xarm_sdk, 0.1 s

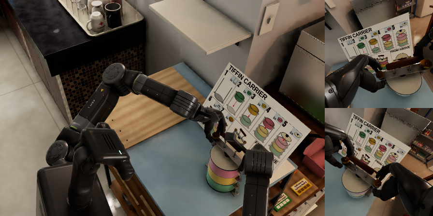R 616 -67 198, -10 26 -96, 94 35 -1, 32, tips 15 23 124, 23 70 125, 7 70 125, -10 40 65, -22 40 57. L 592 76 196, 10 -28 -96, -94 -35 0, 32, tips 15 -23 124, 24 -70 126, 6 -70 126, -10 -41 63, -22 -40 57. Base. Camera 111 -484 1088, 30 62 -73, 90 -43 1
right.set_servo_cartesian([616.0, -67.2, 198.4, -179.6, -16.5, 110.3])
right.set_gripper_position(285)
right.move_thumb(14.5, 23.1, 124.1)
right.move_index(23.5, 70.2, 125.3)
right.move_middle(6.6, 70.4, 125.2)
right.move_ring(-9.9, 40.2, 64.6)
right.move_little(-22.0, 39.8, 57.3)
left.set_servo_cartesian([591.8, 75.8, 196.2, 179.8, -17.1, -69.6])
left.set_gripper_position(286)
left.move_thumb(15.1, -22.9, 124.5)
left.move_index(23.6, -70.0, 125.7)
left.move_middle(6.1, -70.5, 125.5)
left.move_ring(-9.9, -40.6, 63.1)
left.move_little(-21.8, -39.6, 56.6)
base.move(0.0, 0.0, 0.0)

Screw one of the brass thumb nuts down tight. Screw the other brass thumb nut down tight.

right.set_servo_cartesian([616.4, -67.8, 198.1, -180.2, -16.9, 128.4])
right.set_gripper_position(286)
right.move_thumb(14.2, 23.2, 124.1)
right.move_index(23.3, 70.3, 125.2)
right.move_middle(6.6, 70.3, 125.2)
right.move_ring(-9.9, 40.3, 65.9)
right.move_little(-21.7, 39.7, 58.4)
left.set_servo_cartesian([591.8, 74.8, 196.3, 180.0, -16.9, -51.6])
left.set_gripper_position(284)
left.move_thumb(15.3, -22.8, 124.1)
left.move_index(23.6, -70.1, 125.6)
left.move_middle(6.1, -70.6, 125.6)
left.move_ring(-9.9, -40.7, 65.1)
left.move_little(-21.5, -39.5, 57.7)
base.move(0.1, -0.1, 0.0)
